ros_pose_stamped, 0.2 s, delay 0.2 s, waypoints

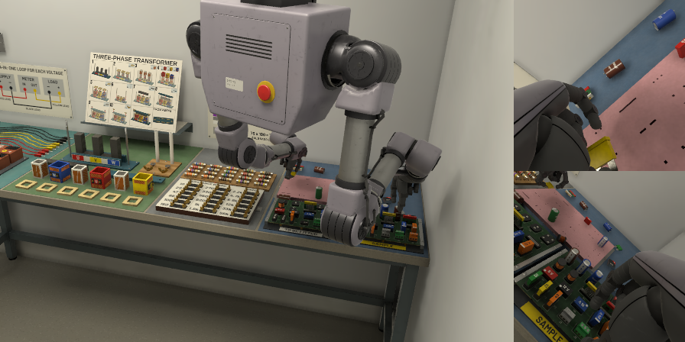R 369 -214 157, 1 0 -100, 82 58 1, 18, tips 15 23 124, 23 70 125, 5 43 74, -11 40 66, -27 38 60. L 540 270 31, 3 3 -100, -95 -30 -4, 27, tips 16 -17 107, 23 -75 109, 5 -44 74, -11 -40 66, -27 -38 60. Base. Camera -911 -658 844, 72 55 -42, 61 -79 3
right_pose: {position: {x: 0.3687, y: -0.2145, z: 0.1565}, orientation: {x: 0.459, y: 0.888, z: 0.003, w: 0.003}}
right_gripper: {position: 0.0183}
right_thumb: {thumb_x: 0.0149, thumb_y: 0.0231, thumb_z: 0.1239}
right_index: {index_x: 0.0225, index_y: 0.0698, index_z: 0.1253}
right_middle: {middle_x: 0.0050, middle_y: 0.0431, middle_z: 0.0742}
right_ring: {ring_x: -0.0113, ring_y: 0.0404, ring_z: 0.0658}
right_little: {little_x: -0.0271, little_y: 0.0378, little_z: 0.0597}
left_pose: {position: {x: 0.5400, y: 0.2704, z: 0.0307}, orientation: {x: -0.805, y: 0.593, z: -0.007, w: 0.021}}
left_gripper: {position: 0.0271}
left_thumb: {thumb_x: 0.0157, thumb_y: -0.0173, thumb_z: 0.1075}
left_index: {index_x: 0.0235, index_y: -0.0751, index_z: 0.1094}
left_middle: {middle_x: 0.0050, middle_y: -0.0436, middle_z: 0.0741}
left_ring: {ring_x: -0.0113, ring_y: -0.0400, ring_z: 0.0659}
left_little: {little_x: -0.0271, little_y: -0.0377, little_z: 0.0596}
base: {forward: 0.0000, left: 0.0000, turn_left: 0.000}

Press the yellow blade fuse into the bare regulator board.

right_pose: {position: {x: 0.3692, y: -0.2146, z: 0.1567}, orientation: {x: 0.459, y: 0.888, z: 0.004, w: 0.004}}
right_gripper: {position: 0.0175}
right_thumb: {thumb_x: 0.0156, thumb_y: 0.0234, thumb_z: 0.1239}
right_index: {index_x: 0.0222, index_y: 0.0699, index_z: 0.1252}
right_middle: {middle_x: 0.0050, middle_y: 0.0431, middle_z: 0.0737}
right_ring: {ring_x: -0.0115, ring_y: 0.0405, ring_z: 0.0655}
right_little: {little_x: -0.0274, little_y: 0.0380, little_z: 0.0594}
left_pose: {position: {x: 0.5397, y: 0.2700, z: 0.0343}, orientation: {x: -0.810, y: 0.586, z: -0.027, w: 0.031}}
left_gripper: {position: 0.0282}
left_thumb: {thumb_x: 0.0153, thumb_y: -0.0173, thumb_z: 0.1085}
left_index: {index_x: 0.0235, index_y: -0.0750, index_z: 0.1094}
left_middle: {middle_x: 0.0050, middle_y: -0.0437, middle_z: 0.0733}
left_ring: {ring_x: -0.0115, ring_y: -0.0400, ring_z: 0.0650}
left_little: {little_x: -0.0273, little_y: -0.0376, little_z: 0.0585}
base: {forward: 0.0000, left: 0.0002, turn_left: 0.000}
